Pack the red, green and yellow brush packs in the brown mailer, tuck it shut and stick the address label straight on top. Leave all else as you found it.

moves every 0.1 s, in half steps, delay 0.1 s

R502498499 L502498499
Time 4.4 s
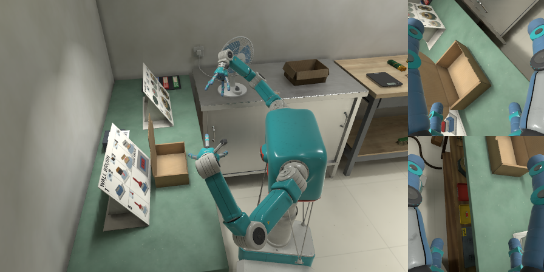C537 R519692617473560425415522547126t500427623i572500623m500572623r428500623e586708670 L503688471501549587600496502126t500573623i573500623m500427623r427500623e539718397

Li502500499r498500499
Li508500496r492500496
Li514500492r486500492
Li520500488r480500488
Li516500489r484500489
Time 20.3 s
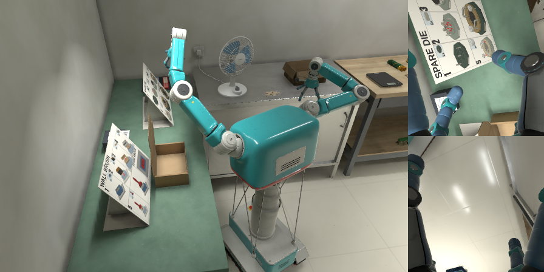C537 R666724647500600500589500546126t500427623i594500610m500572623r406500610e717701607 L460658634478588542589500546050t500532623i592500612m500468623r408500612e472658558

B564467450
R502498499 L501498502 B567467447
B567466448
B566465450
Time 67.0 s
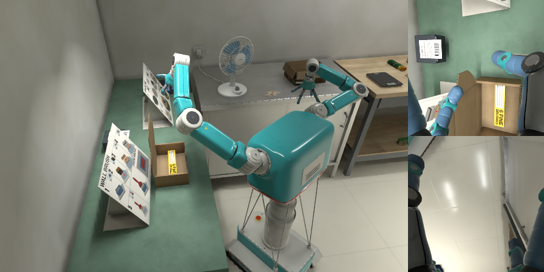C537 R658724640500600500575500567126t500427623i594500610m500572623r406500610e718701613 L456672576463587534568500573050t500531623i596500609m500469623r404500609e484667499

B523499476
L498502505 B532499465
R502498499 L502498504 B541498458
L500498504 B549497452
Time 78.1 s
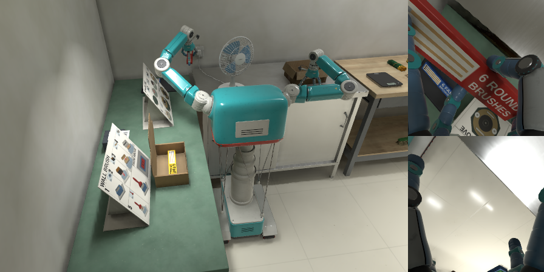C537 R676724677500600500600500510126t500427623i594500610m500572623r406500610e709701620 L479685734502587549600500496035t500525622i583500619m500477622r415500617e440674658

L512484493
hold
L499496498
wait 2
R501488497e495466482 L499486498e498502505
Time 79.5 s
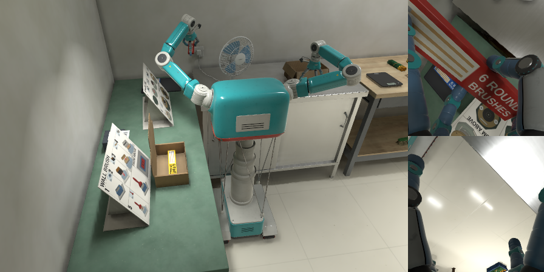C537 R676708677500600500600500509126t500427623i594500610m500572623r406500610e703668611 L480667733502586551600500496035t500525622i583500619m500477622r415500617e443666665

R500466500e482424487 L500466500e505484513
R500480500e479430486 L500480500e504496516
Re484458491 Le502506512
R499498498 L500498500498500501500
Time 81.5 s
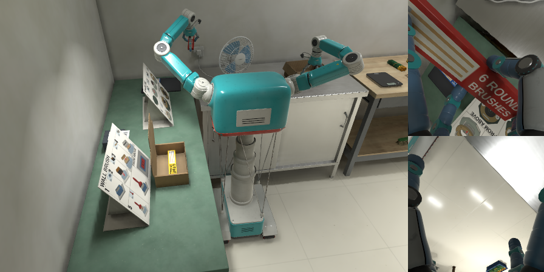C537 R676703677500600500600500509126t500427623i594500610m500572623r406500610e699654608 L480662734502587550600501496035t500525622i583500619m500477622r415500617e442650656

hold
B498500501
B492500504
B483500509
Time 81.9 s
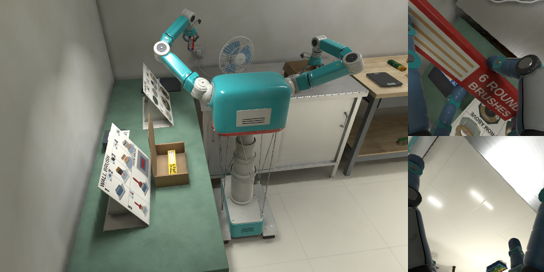C537 R676703677500600500600500509126t500427623i594500610m500572623r406500610e699654607 L480662733502587550600501496035t500525622i583500619m500477622r415500617e442650654

L500494491502500499500 B473500515
B464500520
R500496496 B456500526
B449500531
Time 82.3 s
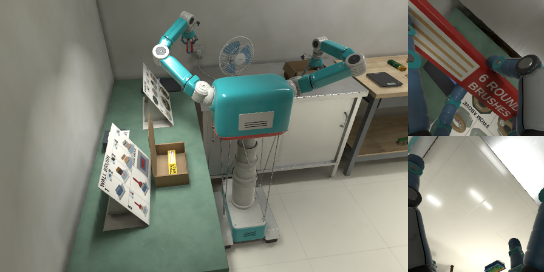C537 R676703668500600500599500513126t500427623i594500610m500572623r406500610e702654599 L477662717500586550600500500035t500525622i583500619m500477622r415500617e442650633

L500496496 B442500535
B437501539
B434501543
B432500549
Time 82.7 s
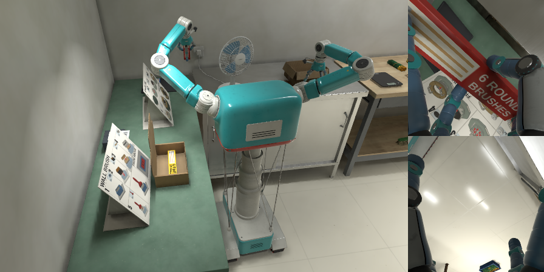C537 R675702651500600500598500520126t500427623i594500610m500572623r406500610e707654583 L474662685496586550600500507035t500525622i583500619m500477622r414500617e445650598

R498498501 B431500552
B432500553
L500498500 B434499554
B438499553
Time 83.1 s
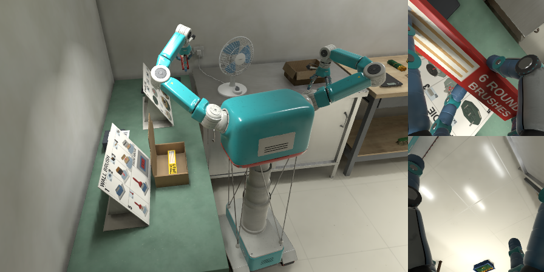C537 R675702632500600501595500530126t500427623i594500610m500572623r406500610e713654569 L472662646491586550599500517035t500525622i583500619m500477622r414500617e451650557

L498498501 B444500549
R501500502 B450500546
B457500543
B466500538
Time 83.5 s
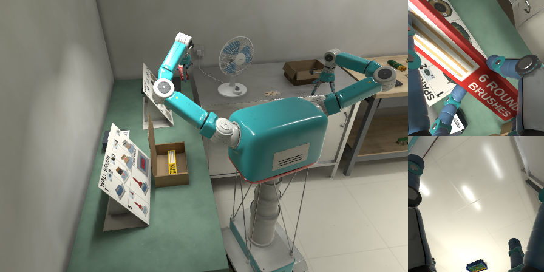C537 R676703618500600501593500538126t500427623i594500610m500572623r406500610e718654558 L472662615487586549597500525035t500525622i583500619m500477622r414500617e458650526

B476500533
R497498504 L498500505 B485500526
L500500504
R503498501
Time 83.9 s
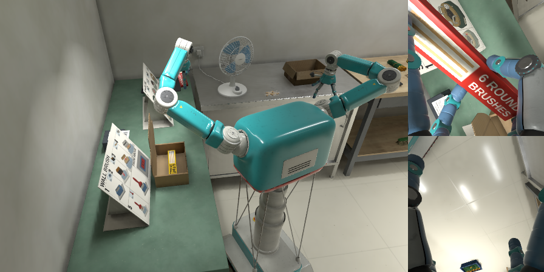C537 R674703614500600501590500543126t500427623i594500610m500572623r406500610e719654559 L470662600485586548595500530035t500525622i583500619m500477622r414500617e461650513

L501498502
hold
hold
hold
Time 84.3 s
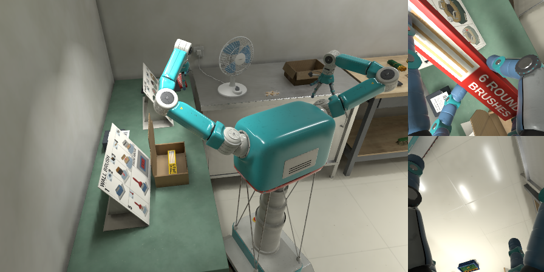C537 R673703615500600500590500544126t500427623i594500610m500572623r406500610e719654559 L470662599484586548595500532035t500525622i583500619m500477622r414500617e461650512

hold
hold
R501498497
hold
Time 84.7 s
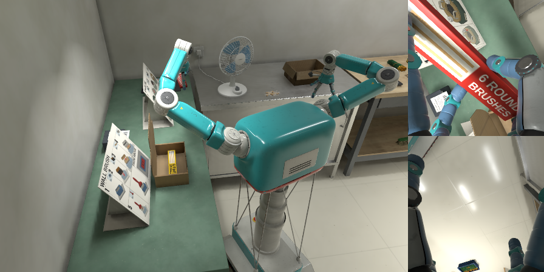C537 R673703616500600501590500544126t500427623i594500610m500572623r406500610e719654559 L470662599484586548595500532035t500525622i583500619m500477622r414500617e461650512

B500500501
B500500506
B501500515
B501500525
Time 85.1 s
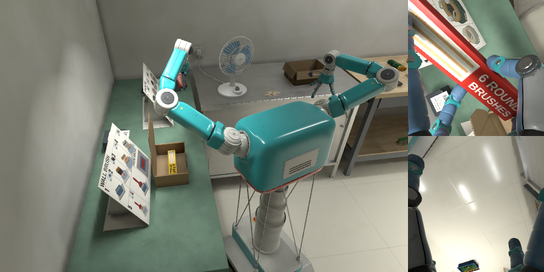C537 R672703617500600500589500545126t500427623i594500610m500572623r406500610e718654562 L469662598483586547595500533035t500525622i583500619m500477622r414500617e461650510

R500496500 B501501533
L499498498 B502502542
R498498501 L497498499 B502503550
B502504557
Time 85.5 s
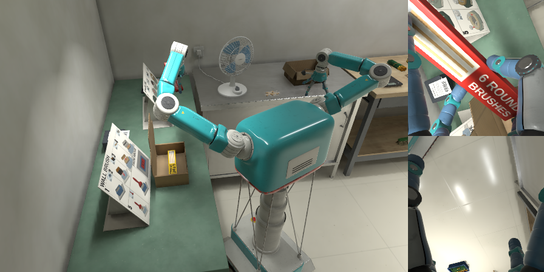C537 R660702626500600501584500554126t500427623i594500610m500572623r406500610e711654578 L461662584478586545590500543035t500525622i583500619m500477622r414500617e463650495

R499498498 L503496496 B503505563
L501498497 B504507569
B504508573
B504510577
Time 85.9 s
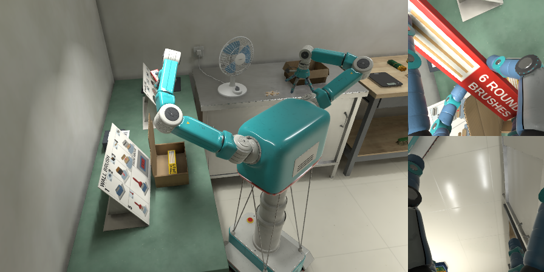C537 R637702638500600500572500570126t500427623i594500610m500572623r406500610e696654603 L450662559470586540580500559035t500525622i583500619m500477622r414500617e470650470

L502496499 B505512577
R500498500 B506514576
B505516574
B505518571
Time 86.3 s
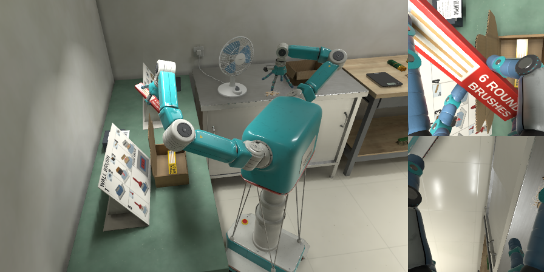C537 R604703648500600500552500585126t500427623i594500610m500572623r406500610e670654629 L442662525461586532563500578035t500525622i583500619m500477622r414500617e484650444

B504521567
B504523562
B504525558
R502498499 B503527553
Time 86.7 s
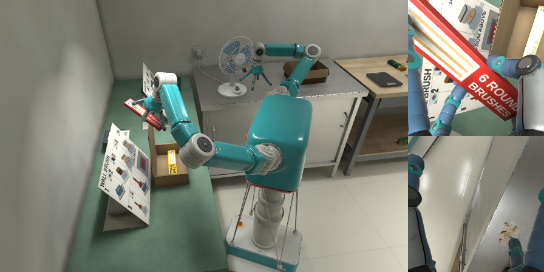C537 R573702651500600500531500595126t500427623i594500610m500572623r406500610e641654647 L443662493455586522544500590035t500525622i583500619m500477622r414500617e502650424

Lm500514495 B502529542
B501530536
B500532530
B499533522
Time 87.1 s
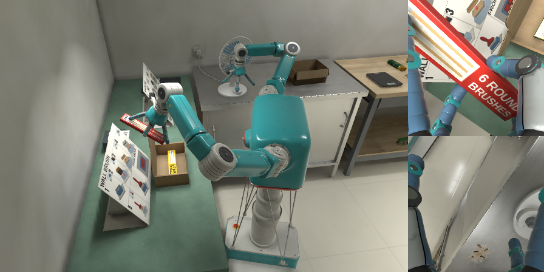C537 R551702648500600500516500599126t500427623i594500610m500572623r406500610e621654654 L447662473452586515529500596035t500525622i583500619m500476622r414500617e514650415

R503498501 B499534518
L501496502 B498535511
hold
R504498500
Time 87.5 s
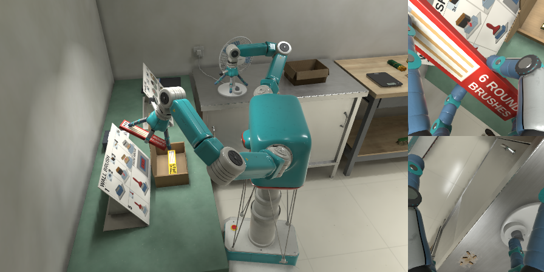C537 R543703647500600500511500599126t500427623i594500610m500572623r406500610e615654656 L448662466451586512524500597035t500525622i583500619m500476623r414500617e517650413

hold
hold
hold
hold
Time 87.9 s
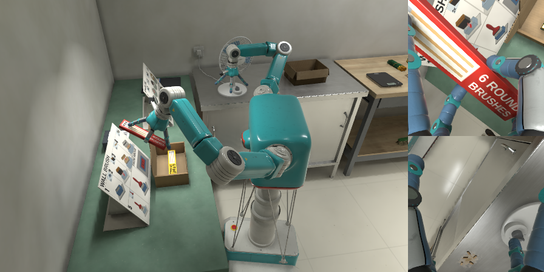C537 R543703647500600500512500599126t500427623i594500610m500572623r406500610e616654655 L448662467451586512525500597035t500525622i583500619m500476623r414500617e517650413

hold
hold
Rt500501500i502500498m500499500r498500498 B500500500
R500494491501496502500t500509500m500491500 L505500504500502500500
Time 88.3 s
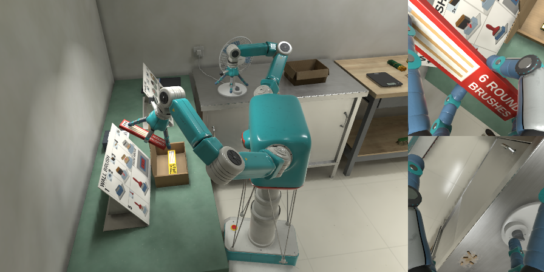C537 R544703647500600500512500599126t500427623i594500610m500572623r406500610e616654655 L448662467451586512525500597035t500525622i583500619m500476623r414500617e515650414

R497492481504490503500t500512500m500488500 L504508512497506499500t500489496m500516494
R494486460505478504500t500511500m500489500 L521510509496510497500t500490496m500514494
R496480443507470508500t500508499m500490499 L530510513495514496500
R493478438507468508500t500506500m500489500 L526520527493520495500
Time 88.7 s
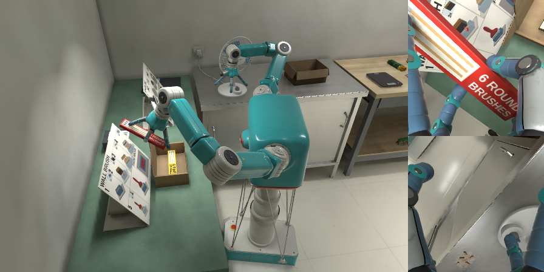C537 R542701641497600503500497600107t500440623i594500610m500560624r406500611e613655657 L450664469453587513530501595035t500525623i583500619m500477623r414500617e516651413

R493478438507466508500t500505500m500489500 L523528538493524495500
R495478437507466508500t500506500m500488500 L525528539493526495500
R497480436507466510500t500507500m500489500 L530526538491526496500
R490484439507464508500t500508500m500489500 L529526541490526494500
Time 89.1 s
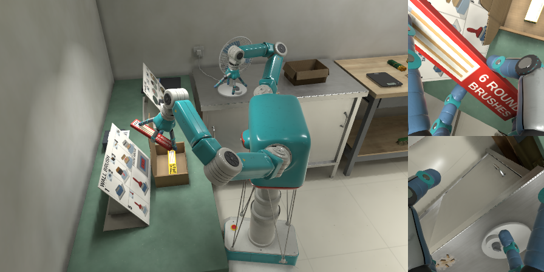C537 R540696627489599507475491596087t500447623i594500610m500547623r406500611e605658662 L456670477459590516546505588035t500525623i583500619m500477623r414500617e515652414

R481486444507464508500t500508500m500488500 L527528542492526493500
R472492449507466508500t500508500m500488500 L526528540492526493500
R468496454505466509500t500507500m500488500e379538520 L529526537493526495500
R466498459507464510500t500511500m500494500e395528507 L529526537493526495500
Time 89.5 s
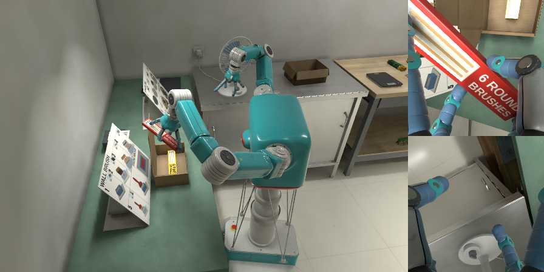C537 R535694616481598508452484586065t500456623i594500610m500534623r406500611e581665669 L462677485467593517563508577035t500525623i583500619m500477623r414500617e511653417

R465500464507464510500t500512500m500494500e412520497 L527528538493524495500
R459504470507464510500t500512500 L521530539492524493500
R454508475507466508500t500504499i502500498m500492498r498500498 L516530539492526493500
R452512478507466508500t500513495i499500500m500478491r501500500 L512534539493526495500
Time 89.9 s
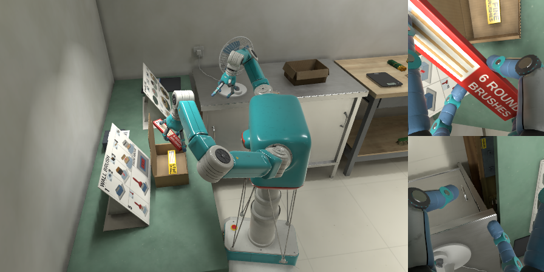C537 R526695608473596507432476569045t500470623i594500610m500528623r406500610e564670667 L467683494474595517577509563035t500525623i583500619m500477623r414500617e507655422

R450514479507464510500t500503499i502500498m500496499r498500498 L507538542491524496500e479508532
R446514479507464510500t500511497i501500499m500489495r499500499 L502544546491524496500e474510541
R443516483507464510500t500497502i506500495m500512504r494500495 L495546550493526495500e472516545
R443516483507464510500t500497502i503500497r497500497 L485552549493526495500
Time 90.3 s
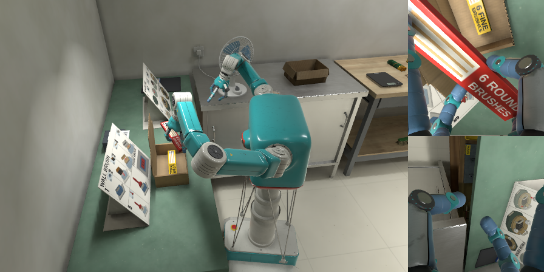C537 R514699604466594504418468547024t500478621i592500612m500515619r408500612e553675665 L468693503481597516588510547035t500525623i583500619m500477623r414500617e502658430

R443516483507464510500i503500497m500511504r497500497 L481552549493524495500
R442516481507466510500i503500497r497500497 L481552549493524495500
R443516483507466510500i502500498r498500498 L480552547491526496500
R443516483506464511500i502500498r498500498 L480554543491524496500
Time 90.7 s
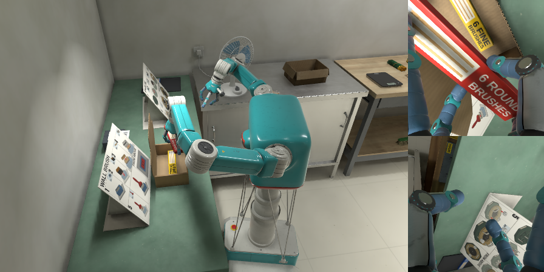C537 R501703600460591499411461522039t500473623i593500611m500526623r407500611e546682663 L464705514488598513595508529035t500525623i583500619m500477623r414500617e496664442

R443516483507464510500i502500498r498500498 L482560537494522497500
R443516483507464510500i502500498r498500498 L484564529496516497500
R442514481508466511500i504500496r498500498 L485566519496510497500
R448514483507468510500r496500496 L489560513497506499500
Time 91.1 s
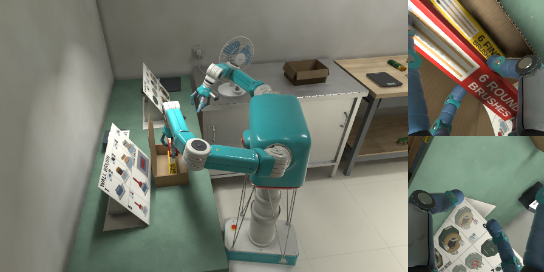C537 R488708597455589492411454496040t500473623i592500612m500526623r408500612e541687661 L460719521493599509599506514035t500525623i583500619m500477623r414500617e492672450

R454514486507470508500 L492550511500504500500
R466510491504478507500 L494534506500504500500e495514512
R478504494503486505500 L497520504
R491500496 L501506502
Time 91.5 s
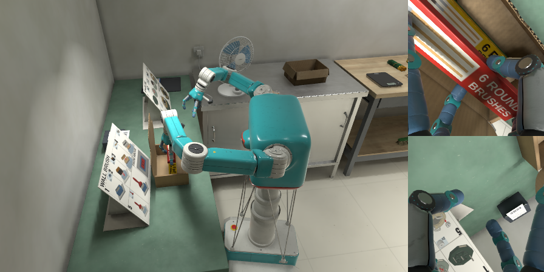C537 R479711594453587486416451477040t500473623i592500612m500526623r408500612e538691659 L458729523494599508599505511035t500525623i583500619m500477623r414500617e491676453

hold
hold
hold
hold
hold
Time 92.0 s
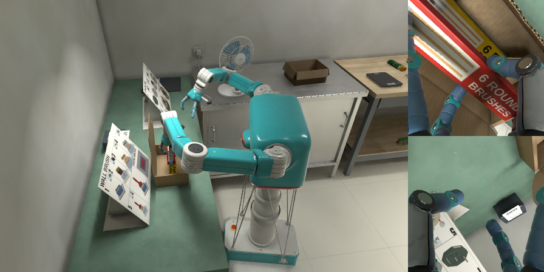C537 R478711593452587486417450475040t500473623i592500612m500526623r408500612e538691658 L458730523494599509599505511035t500525623i583500619m500477623r414500617e491676452

L503510501
L503526501
L503546501
L503556501
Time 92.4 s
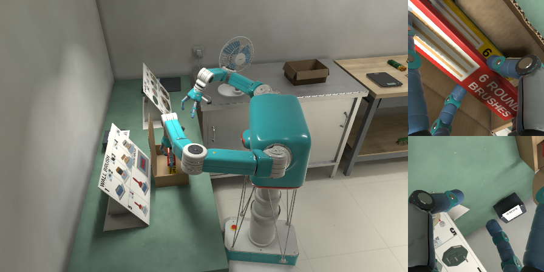C537 R478711593452587486417450476040t500473623i592500612m500526623r408500612e538691659 L458736523494599509599505511035t500525623i583500619m500477623r414500617e491679452

L503552501
L503540501
L503530501
L502520499t500493497i501500500m500511495r499500499
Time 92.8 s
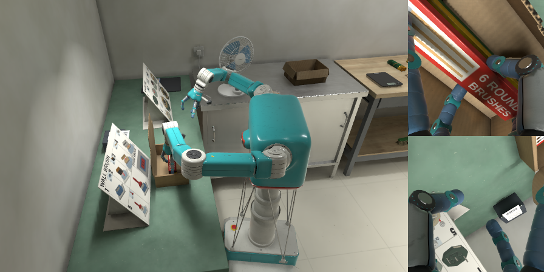C537 R478711593452587486417450476040t500473623i592500612m500526623r408500612e538691659 L459746523494599509599505511035t500525623i583500619m500477623r414500617e490685453

L502510499t500497499m500504499r501500500
Lt500501500m500499500r500500501
Lt500502500i499500500m500498500
L502498499500498500500t500503500m500497500
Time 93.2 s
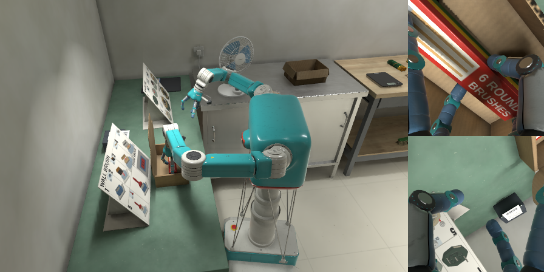C537 R478711594452587486417450476040t500473623i592500612m500526623r408500612e538691659 L459747523494599508599505511038t500526623i582500620m500475623r415500617e490686453

Lt500504500m500496500r498500498
Lt500504500i512500492m500495500r494500496
Li517500488r492500494
Li513500490m500497500r492500494
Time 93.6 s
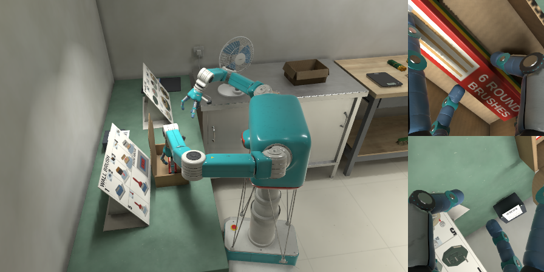C537 R478711594452587486417450476040t500473623i592500612m500526623r408500612e538691659 L459747523494599509599505512047t500531623i587500616m500470623r410500614e490686452

Li505500496r494500495
Li504500496
hold
hold
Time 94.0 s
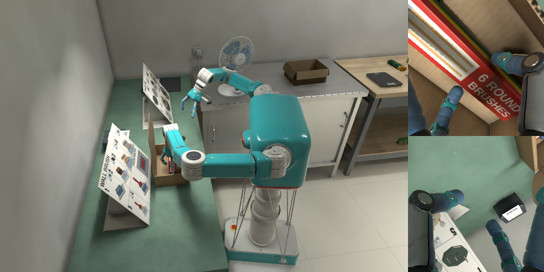C537 R478711594452587486417450476040t500473623i592500612m500526623r408500612e538691659 L459747523494599508599505512049t500531623i594500610m500469623r405500609e490686452

L501482502497500499500r499500499
L499464503494500497500
R503496501 L497438504492500493500
L497420504490500494500t500497500m500504500e505454529
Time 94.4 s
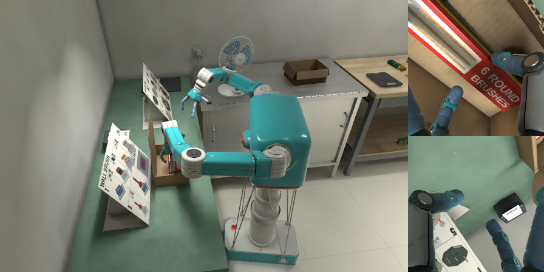C537 R478711594452587486417450476040t500473623i592500612m500526623r408500612e538691659 L458740524497600505599503512049t500531623i596500608m500469623r404500609e490682455

L500404500491496500500t500489500m500512500e509440520
R501498497500498500500 L501398497494492510500t500491500m500509500
R497500486498494501500 L501396493499490519500t500496499i500500501m500507498r501500501
R492502468499490503500 L501396490499488523500t500498500i501500500m500503500r499500500
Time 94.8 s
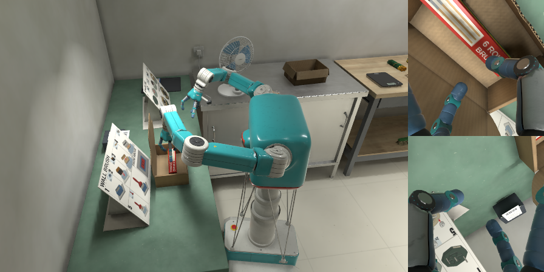C537 R477711592452587485417450474040t500473623i592500612m500526623r408500612e537691658 L457720523490600500598510516031t500522623i596500608m500478623r404500609e492669457

R482508446498482505500 L501396488499488523500t500497499i500500501m500506498r501500500
R473510426497472506500 L501396488500490525500t500490497i496500504m500513495r503500503
R468514411497468506500 L500396487500488525500t500501500i499500500m500500501r501500500e527438490
R466514404495466507500 L498398488500488525500t500496499i499500501m500506498r499500499
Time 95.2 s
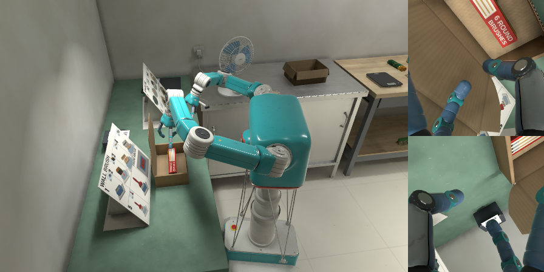C537 R472714577453584474425446461040t500473623i592500612m500526623r408500612e528696650 L456698521472596498593528524017t500517621i594500610m500486620r407500611e497657455

R465518405496466509500 L482404483500488525500t500503502i502500498m500494503r497500497
R468522411496468509500 L463416477500488525500t500497500i501500500m500503499r497500498
R473536421497478506500 L445440470501490522500t500502501i500500499m500495502
R479548436499488503500 L437464468501494518500t500501501i501500499r497500497
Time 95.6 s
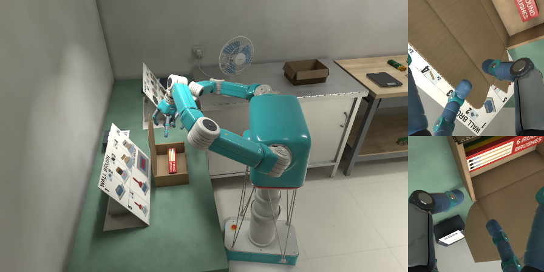C537 R464720558456581462438442447040t500473623i592500612m500526623r408500612e519702638 L448680516456590495584543532020t500517622i595500610m500484621r406500610e501649454

R488544457 L448478476499496512500t500502501
R496530475 L466488484499496507500
R501514490 L485492494
hold
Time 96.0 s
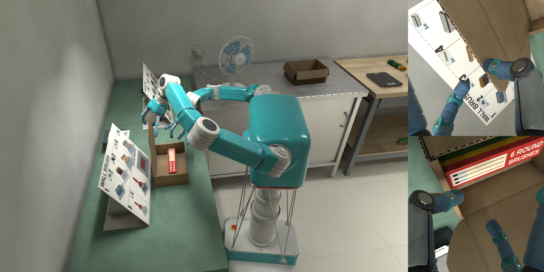C537 R462728551456581461440442446040t500473623i592500612m500526623r408500612e517706633 L440678512451587494581548534025t500519623i597500608m500481623r404500608e501650454

hold
hold
hold
hold
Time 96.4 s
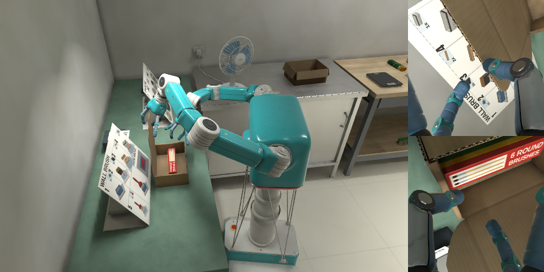C537 R462728551456581461440442446040t500473623i592500612m500526623r408500612e517706633 L439678512451587494581548534025t500519623i597500608m500481623r404500608e501650454

L504498500
hold
hold
hold
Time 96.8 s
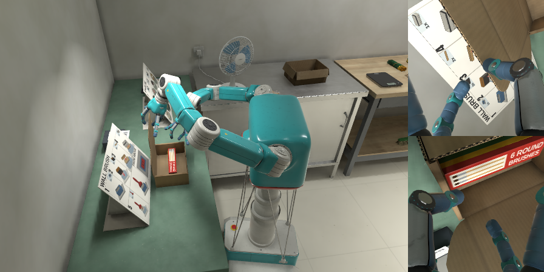C537 R463728551456581461440442446040t500473623i592500612m500526623r408500612e517706634 L440678512451587494581548534025t500519623i597500608m500480623r404500608e501650454

R501506502 L502504499t500498499i499500501m500503499
R500516504 L500514500t500494498i497500503m500508497r503500503
R499522507 L498526501t500498499i499500501m500503499r500500501
R499524507 L498532501t500495498i498500501m500507497r503500503e496508493
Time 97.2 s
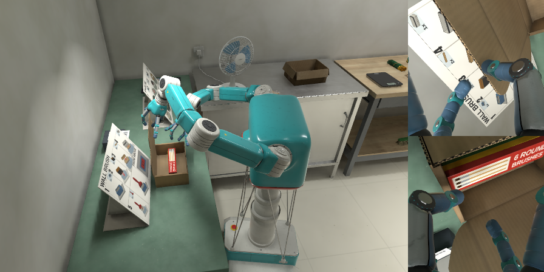C537 R462731552456581461440442446040t500473623i592500612m500526623r408500612e518708634 L439681512451587494581548534017t500516622i595500610m500485621r405500609e500651454

R501522506 L500526500t500503502i501500499m500496502r499500499
R502516504 L501516502t500503502
R502510504 Li502500498
Li503500497
